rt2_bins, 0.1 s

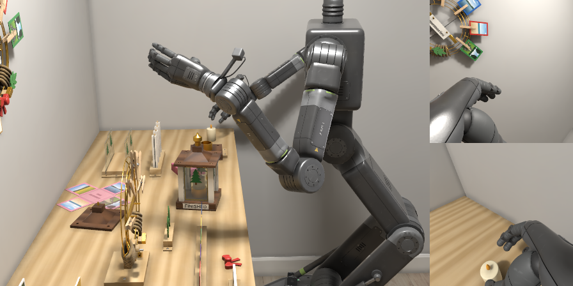R 438 -422 92, 54 46 -71, 65 -76 0, 56, tips 15 11 124, 23 82 125, 6 82 126, -10 40 66, -22 39 60. L 415 352 493, 51 -84 18, -76 -54 -36, 96, tips 15 12 123, 21 -106 124, 4 -106 125, -13 -107 122, -28 -104 102. Base. Camera 44 1840 752, 17 -93 -32, -99 -17 -2

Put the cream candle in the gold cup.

0 131 131 123 128 128 128 106 128 128 128 128 128 128 128 128 128 128 128 128 128 128 128 128 128 128 128 128 128 0 128 128 128 128 128 128 128 128 128 128 128 128 128 128 128 128 128 128
